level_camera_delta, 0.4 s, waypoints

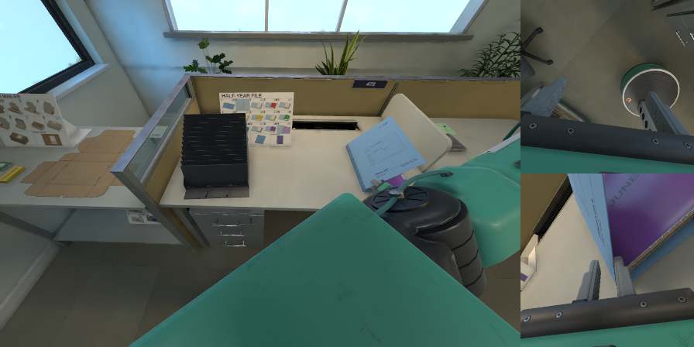R 538 646 480, 5 48 88, 78 53 -33, 20. L -685 286 -22, 0 100 0, 83 0 56, 110. Base. Head -34 50. Camera 720, 0 77 64, 100 0 0

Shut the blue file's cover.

R514506501499518532499 L500500500500500500500 B500500500
